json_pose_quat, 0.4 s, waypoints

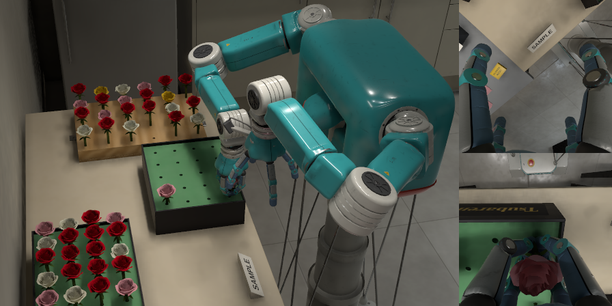R 341 -35 53, 0 1 -100, 74 67 1, 1, tips 0 -6 123, 6 0 123, 0 8 123, -8 0 123. L 349 227 305, 0 0 -100, 0 -100 0, 126, tips 0 73 123, 73 0 123, 0 -73 123, -73 0 123. Base. Camera 752 1315 1259, -23 -76 -61, -96 26 3
{"right": {"position": [0.341, -0.035, 0.053], "rotation": [0.001, 0.407, 0.914, 0.004], "gripper": 0.001, "thumb": [0.000, -0.006, 0.123], "index": [0.006, 0.000, 0.123], "middle": [0.000, 0.008, 0.123], "ring": [-0.008, 0.000, 0.123]}, "left": {"position": [0.349, 0.227, 0.305], "rotation": [0.000, 1.000, 0.000, -0.001], "gripper": 0.126, "thumb": [0.000, 0.073, 0.123], "index": [0.073, 0.000, 0.123], "middle": [0.000, -0.073, 0.123], "ring": [-0.073, 0.000, 0.123]}, "base": [0.000, 0.000, 0.000]}

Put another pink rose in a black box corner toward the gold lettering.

{"right": {"position": [0.339, -0.035, 0.039], "rotation": [-0.001, 0.402, 0.915, 0.005], "gripper": 0.000, "thumb": [-0.001, 0.003, 0.118], "index": [-0.006, 0.000, 0.116], "middle": [-0.002, -0.006, 0.115], "ring": [0.007, 0.000, 0.115]}}
